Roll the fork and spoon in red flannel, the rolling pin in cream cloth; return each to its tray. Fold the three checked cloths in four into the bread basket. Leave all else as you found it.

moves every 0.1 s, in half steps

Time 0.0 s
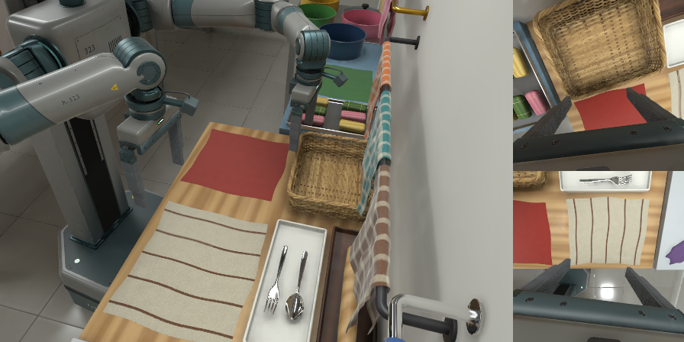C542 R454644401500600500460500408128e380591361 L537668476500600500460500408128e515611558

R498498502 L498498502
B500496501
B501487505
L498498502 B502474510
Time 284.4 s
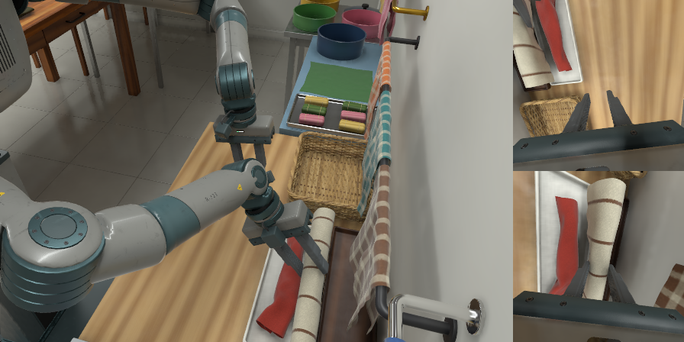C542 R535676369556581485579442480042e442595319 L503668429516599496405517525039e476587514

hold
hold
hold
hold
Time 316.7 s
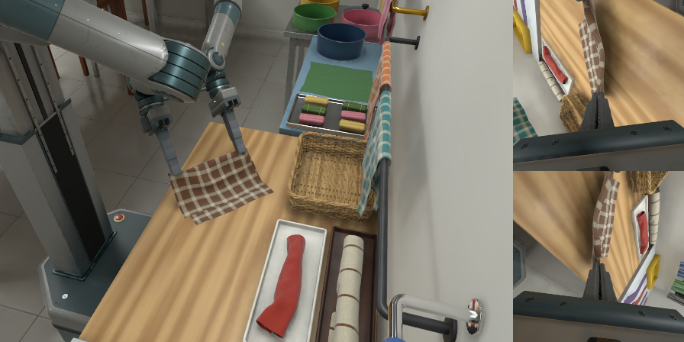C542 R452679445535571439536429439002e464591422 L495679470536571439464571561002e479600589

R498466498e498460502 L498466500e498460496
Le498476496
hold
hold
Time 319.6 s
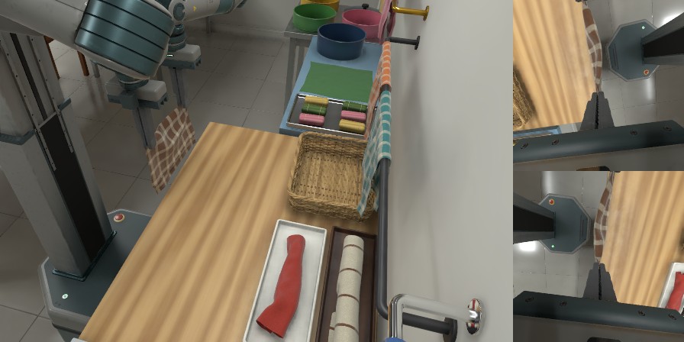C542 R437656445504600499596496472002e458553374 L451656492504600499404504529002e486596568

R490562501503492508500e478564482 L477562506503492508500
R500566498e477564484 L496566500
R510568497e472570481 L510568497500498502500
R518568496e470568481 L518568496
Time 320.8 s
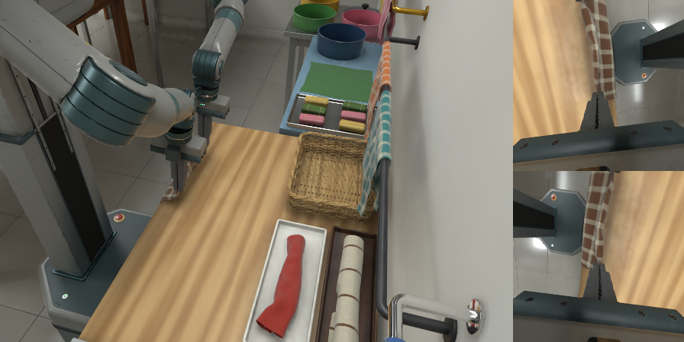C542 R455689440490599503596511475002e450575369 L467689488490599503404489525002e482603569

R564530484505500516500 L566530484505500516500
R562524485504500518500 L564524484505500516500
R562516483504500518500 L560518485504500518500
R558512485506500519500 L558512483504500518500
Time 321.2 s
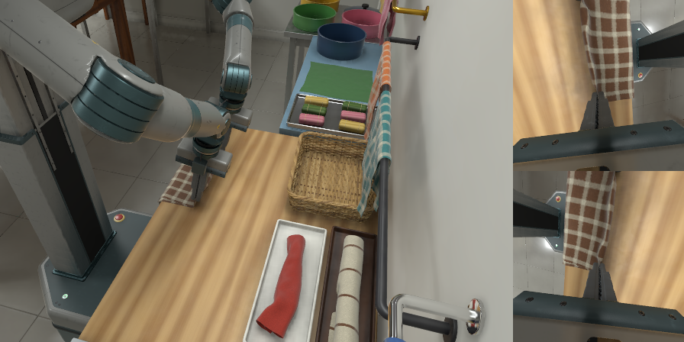C542 R466694438479598505594522476002e452576373 L479694485479598506406478525002e484602562

R547508486505500516500 L547508486503500516500
R537506491505500512500 L537506489503500512500
R520502496 L521502494
hold
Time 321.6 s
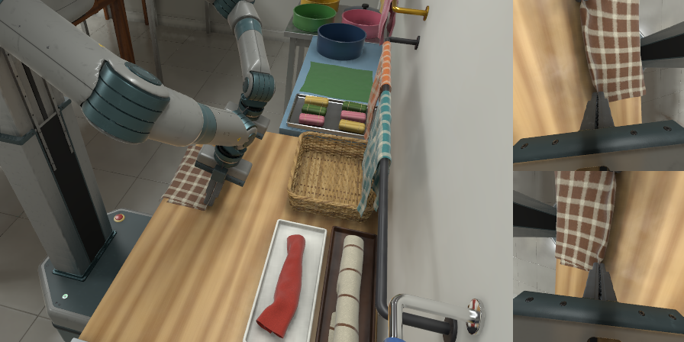C542 R474695436470595508592531477002e453579376 L486695483470595507408469524002e486602556

hold
hold
hold
hold
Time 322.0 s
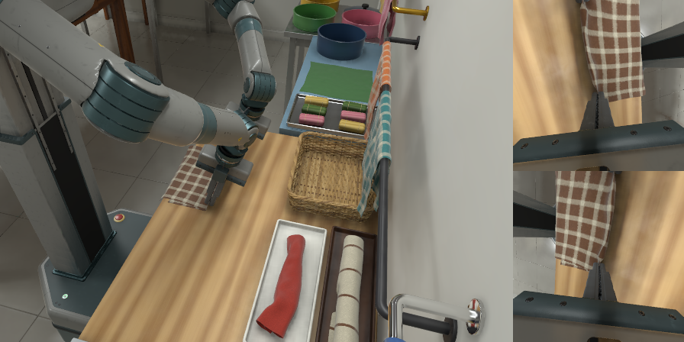C542 R474695436471595508592531477002e453579376 L486695483470595508408469524002e486602555

R500500500 L500502502
L500502504
hold
hold
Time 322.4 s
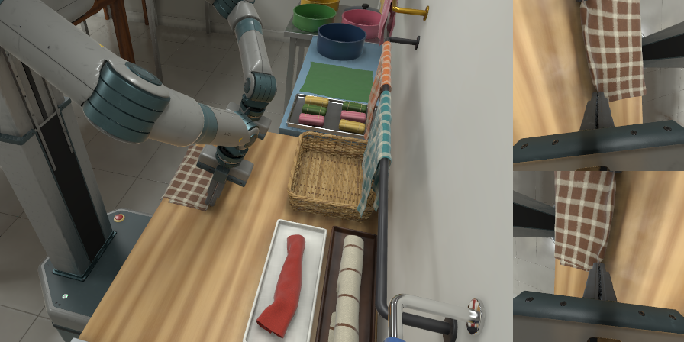C542 R474695436471595508592531477002e453579377 L487695483470595507408469524002e486602556

hold
R502498498
R506498499500500500510 L500498500500500500510
R508498499500500500509 L500498500500500500508
R504496500500500500510 L500496500500500500512
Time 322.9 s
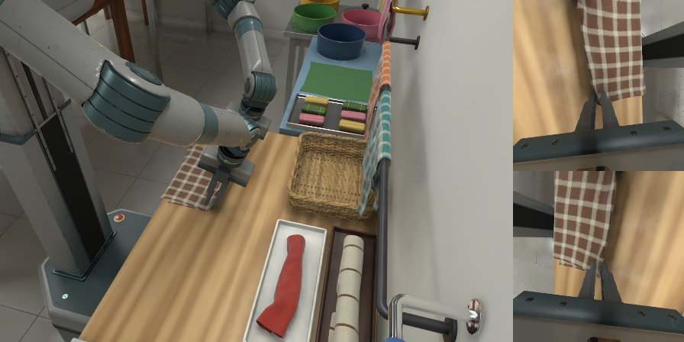C542 R475695435471595508592531477011e453579377 L487696483470595508408469524011e486602556

R502494500 L500494500
R500490498 L500490500
R502488498 L502488498
R502486498498500500505 L504486498500500498505
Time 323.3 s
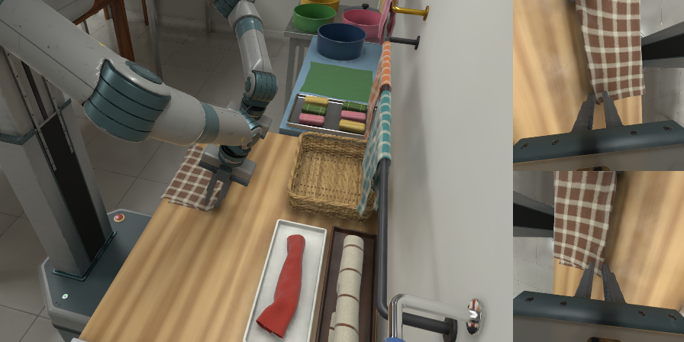C542 R476694435471595508592531476019e453579377 L487694483470595508408469524019e486601556

R502476500499500494500e506478497 L502476498499500494500e510482505
R500466502497500488500 L500466500497500488500
R496458500494500477500 L496458502494500477500
R490458501491500471504 L490460503493500471504
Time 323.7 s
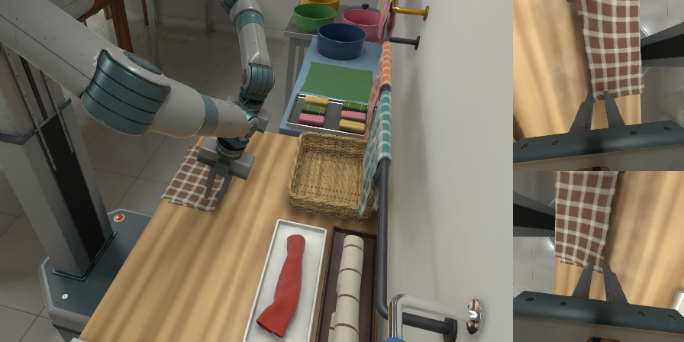C542 R476690435477597506594524476024e454573374 L488690483477597506406476525024e487598559

R479466506491500467500 L481466508491500465500
R469476509491500463500 L471476509489500463500
R457484514489500461500 L459484514489500461500
R444486519490500459504 L448486517489500461503
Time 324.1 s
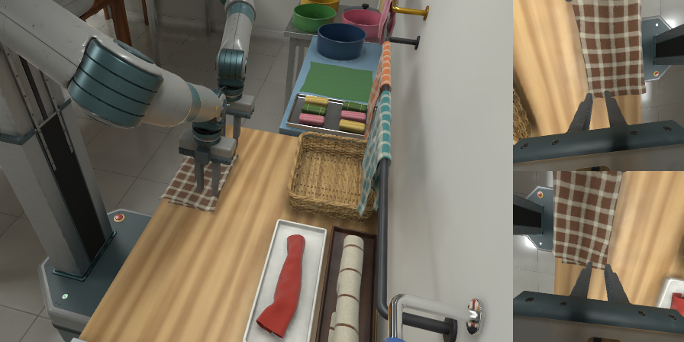C542 R473685436495600501597505475028e452568370 L485685484496600501403495526028e486597567

R436488522490500459500 L440488523490500459500
R432488524490500457500 L436488524488500459500
R434490524490500457500 L434490524488500459500
R434490524490500457500e467598515 L436490522488500459503
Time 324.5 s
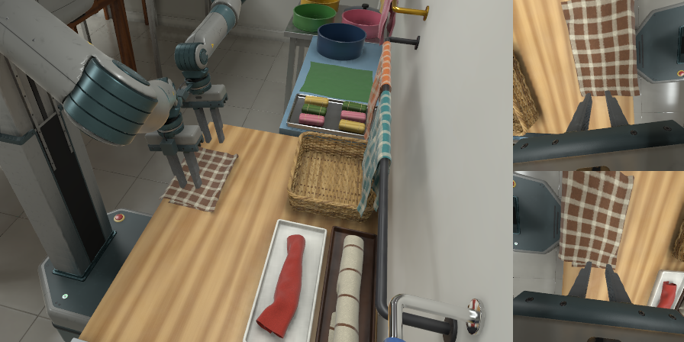C542 R462683439520598494595480476032e449577370 L475684488520598495405521525031e480603573

R440492523490500459500e460608520 L440494523490500459500
R442496521490500459504e453614528 L444496521489500461500
R444504521490500459500e448618538 L444504521489500461500
R444514523490500459504e428628538 L444512521490498459503
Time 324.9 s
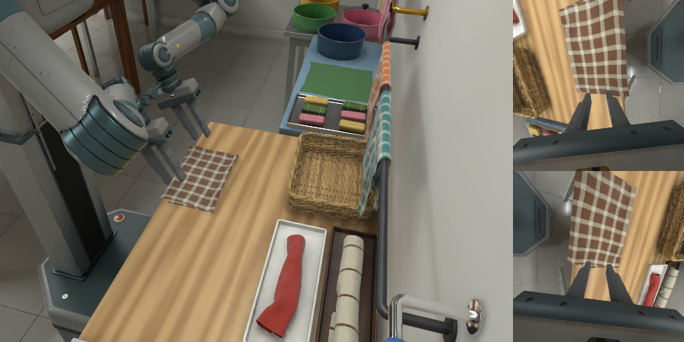C542 R450683443545588488586453478036e442596375 L463683493545588488415547523034e472613575

R444522521490500459500e410634536 L444522523490498459500
R446528519491502461500e397626531 L446528521489500461500
R452534516491502465500e399606527 L454534518491500467500e433554506
R465538513493500471500e410582522 L465538513492500473500e430546514
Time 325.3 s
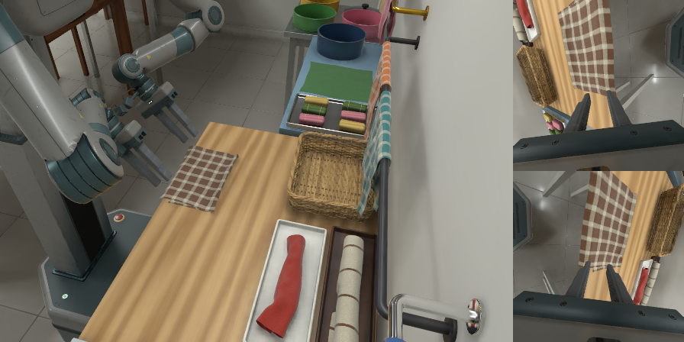C542 R442687447562577484574436481038e426618380 L455687496562576484426564519037e460624575

R477542508494500479500e421560511 L477542508494500479500e443536511
R488546505497500486500e430544502 L488546505495500486500
R494546501499500492500e436534496 L496546502
R496542500499498494500e444528493 L498542500498500496500
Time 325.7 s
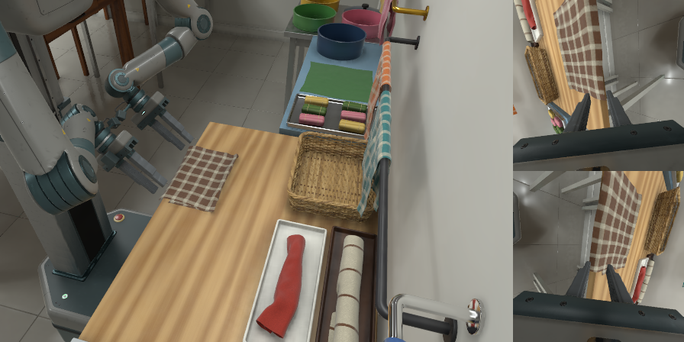C542 R439695448571568481565426483038e412627382 L451696497571567481435574516037e452629576

R498528500e462518495 L498528500
R498514500 L496514502500502498500
hold
hold
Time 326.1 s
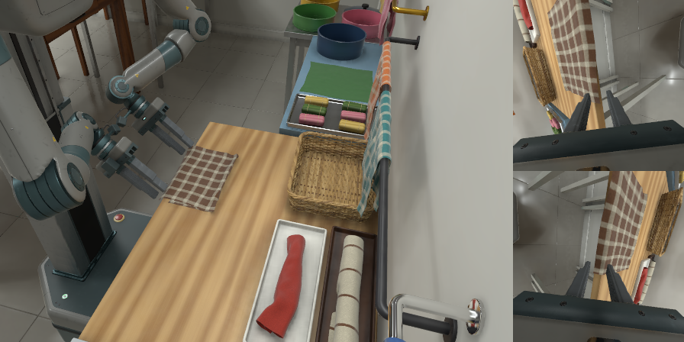C542 R438699448572567482564425484038e408630382 L451699497572566481436575517037e450630575

hold
R510498497e499496494 L510498497
R521496494500500500497e495494489 L523496494500500500497
R529494493e493494485 L531494491
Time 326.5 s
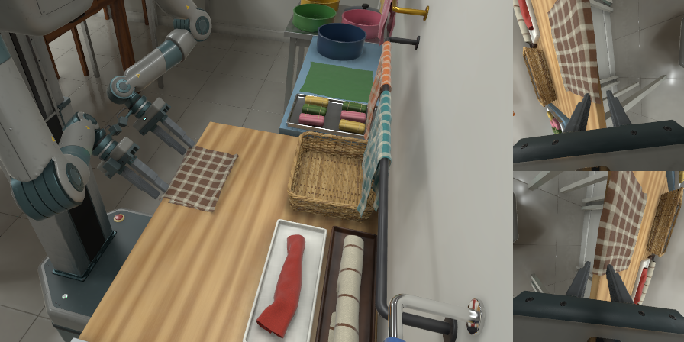C542 R440699447572567482565425484035e407629381 L453699497572566481436575517034e451629575

R527492492500500500493e493496485 L529492493500500500494
R516492495e495498489 L519490494
R504490498500500500490 L504488498500500500489
R496488502e490502495 L494488501
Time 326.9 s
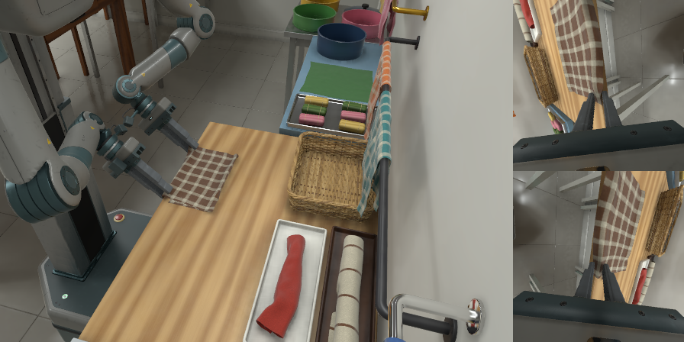C542 R443698446572567482565426484020e406629379 L457698496572567481436575517018e454628575

R496486502500500498491e484504495 L492488503500500500491
R494492501 L492494503
R494498501500500498495 L494498501500498500493
R494500501500500500495
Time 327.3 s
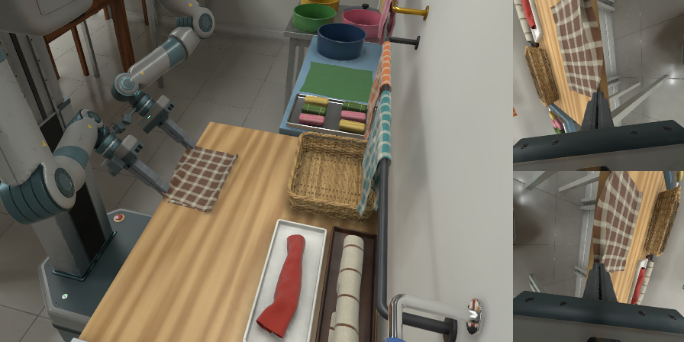C542 R443697447572567482565426483002e404630378 L456697496572567481435574517002e453628576

L494502499
R496500502
hold
R498500500
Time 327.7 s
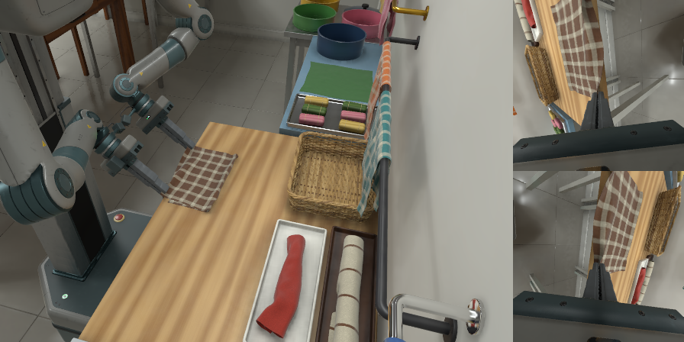C542 R442697447572567482565426483002e404630378 L455697496572566481436575516002e453629575

hold
hold
R504486498 L502486500
R508474499500500502500 L508472499502502502500
R516460495502500504500 L516456495502502504500
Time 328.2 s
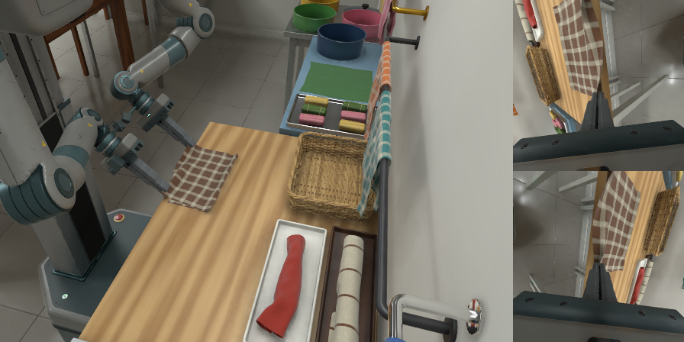C542 R443695447572567482565426483002e404629378 L456695496572567481435574516002e454628576

R523454494502500504500 L523446494502500504500
R527450492502500504500 L529440491502500504500
R533450489502500504500e532472481 L535440489502500504500e538470499
R541448486501500506500e538464477 L541440486501500506500e545464496
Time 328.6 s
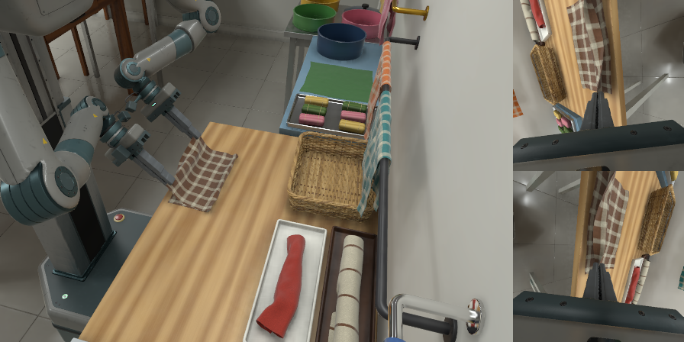C542 R448687445570569482567428483002e408626374 L460686495570569482433572518002e459624577

R550448482501500506500e541460474 L550440482501500506500e549462494
R556450479501500506500e539456471 L556442479501500506500e549460492
R560452475501500506500 L560444475501500506500
R563456474501500508500 L563450474501500508500
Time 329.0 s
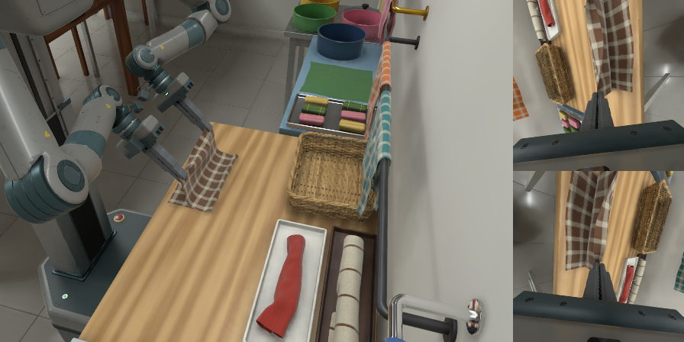C542 R457679442567572483570431482002e415618370 L470676491567572482430569518002e467617576

R565460474503500510500 L563456474503500510500
R567464474503500510500 L567460474503500510500
R569466472503500512500 L569464472503500512500e549450488
R569470474503500512500e537442473 L569470474503500512500e547448488
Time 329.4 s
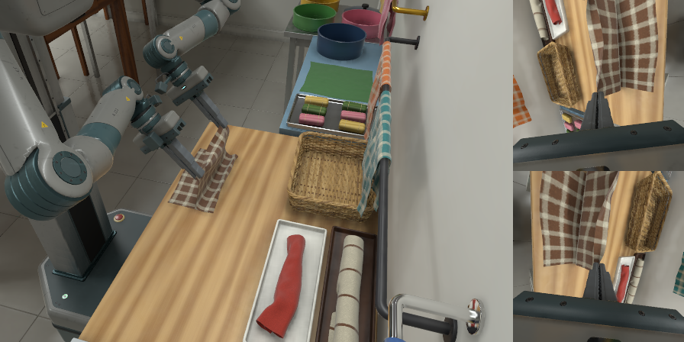C542 R471672437561577484575437481002e420610364 L483669486561577484425563519002e475610574

R566476476503500512500e536444477 L566478476503500514500
R564484478505500512500 L564486480503500514500
R560492481505500512500 L560492481503500514500
R553496487505500512500 L552494485503500512500
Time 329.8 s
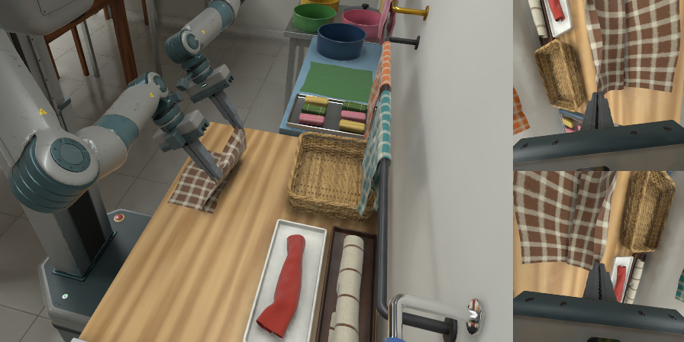C542 R482670433555582486580443479002e425601361 L495667482555583486420556521002e481602573

R541498490503500510500 L543496488503500510500
R527498494 L525498494
hold
hold
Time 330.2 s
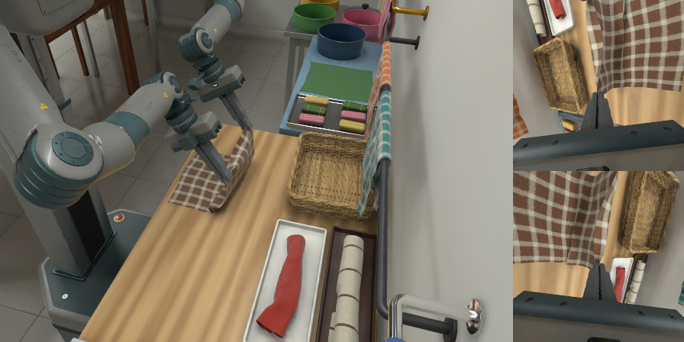C542 R487670432552585487582447479002e428598361 L499666481551585486418553521002e484599572

R498496502500500500500
hold
R498498500
hold
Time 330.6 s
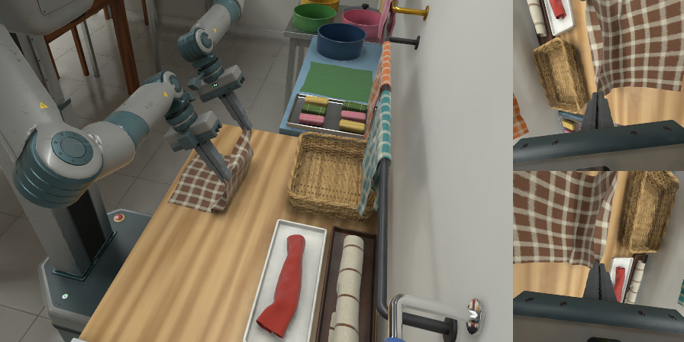C542 R487670432552585487582447479002e428598361 L499666481551585486418553521002e484599572

hold
hold
hold
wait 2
R510496497 L504498498
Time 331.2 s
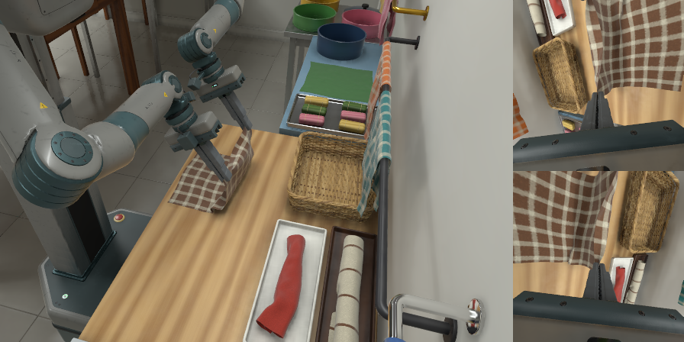C542 R487670432552585487582447479002e428598361 L499666481551585486418553521002e484599572

R521494494 L508498499
R531492493 L512498497
R529492493 L510498497
R520494496 L506498499
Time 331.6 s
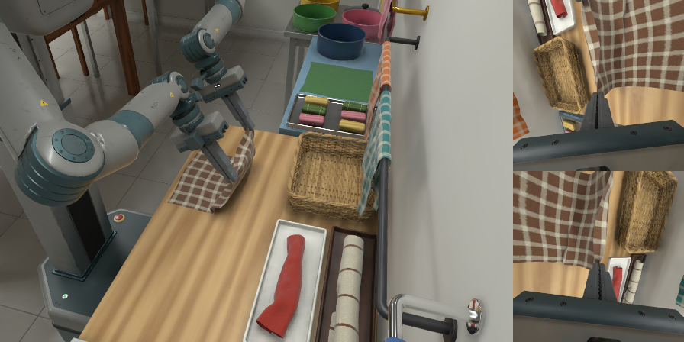C542 R491669431552585487582447479002e429597361 L501666481551585487418553521002e484598572

L502498498
hold
hold
hold
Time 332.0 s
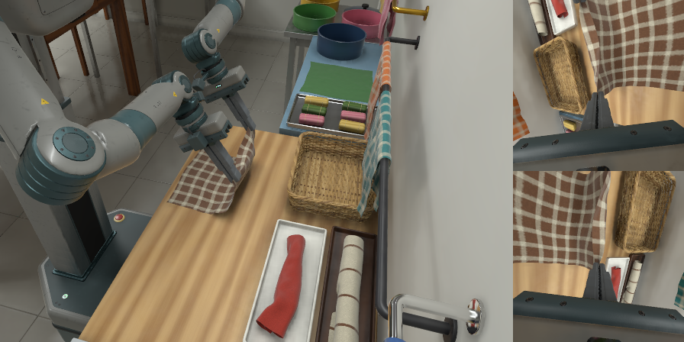C542 R492669430552585487582447479002e430596361 L502666481551585486418553521002e484598572

hold
hold
hold
R477502506498500498500 L481500506498500498500
R457506510499500494500 L465504511499500494500
